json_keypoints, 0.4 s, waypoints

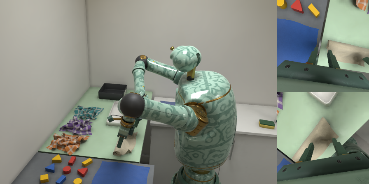R 418 -54 74, 23 -6 -97, -60 -80 -9, 62. L 440 158 103, 26 0 -96, 1 -100 0, 32. Base. Camera 208 1188 857, 13 -91 -40, -99 -15 3
{"right": {"points": [390.4, -46.4, 190.4, 442.7, -21.5, 77.6, 393.8, -86.5, 70.1]}, "left": {"points": [408.0, 158.1, 218.5, 439.8, 131.8, 102.8, 439.5, 183.8, 102.6]}, "base": [0.0, 0.0, 0.000]}

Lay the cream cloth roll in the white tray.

{"right": {"points": [413.9, -26.6, 193.4, 468.7, -9.0, 79.0, 396.1, -61.0, 71.3]}, "left": {"points": [442.8, 178.7, 236.4, 468.7, 152.8, 119.1, 468.4, 204.9, 119.2]}, "base": [-0.1, 0.0, 0.000]}
